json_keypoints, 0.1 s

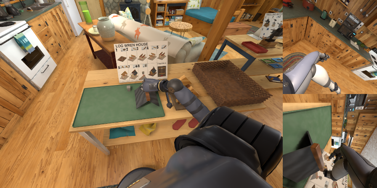R 505 -383 136, 69 -37 -61, 48 88 0, 25, tips 15 19 124, 15 74 126, 7 43 74, -10 40 66, -21 39 60. L 485 384 507, 89 -7 -45, 6 -96 28, 96, tips 15 12 123, 21 -106 124, 4 -106 125, -13 -107 122, -28 -104 102. Base. Head -36 48. Camera 134 -76 622, 53 -37 -76, -58 -81 -1
{"right": {"points": [421.8, -337.6, 209.9, 494.5, -402.1, 136.1, 515.7, -362.9, 136.1], "thumb": [15.1, 19.3, 124.4], "index": [15.2, 74.4, 125.9], "middle": [6.6, 43.4, 74.2], "ring": [-9.8, 40.1, 65.8], "little": [-21.0, 39.3, 59.8]}, "left": {"points": [378.0, 392.7, 560.4, 488.6, 328.6, 522.7, 481.2, 439.8, 490.5], "thumb": [15.0, 12.0, 123.1], "index": [21.1, -105.7, 124.2], "middle": [4.0, -106.2, 125.3], "ring": [-12.5, -106.9, 121.5], "little": [-28.1, -104.4, 102.2]}, "base": [0.0, 0.0, 0.000], "head": [-0.623, 0.839]}

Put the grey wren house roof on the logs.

{"right": {"points": [422.9, -335.8, 198.8, 495.6, -400.4, 125.0, 516.8, -361.1, 125.1], "thumb": [15.6, 19.3, 124.4], "index": [15.1, 74.5, 125.9], "middle": [6.6, 43.4, 74.4], "ring": [-9.8, 40.0, 65.7], "little": [-21.7, 39.4, 59.3]}, "left": {"points": [377.9, 392.7, 560.5, 488.5, 328.8, 522.5, 481.0, 440.1, 490.6]}, "base": [0.2, -0.1, 0.000]}
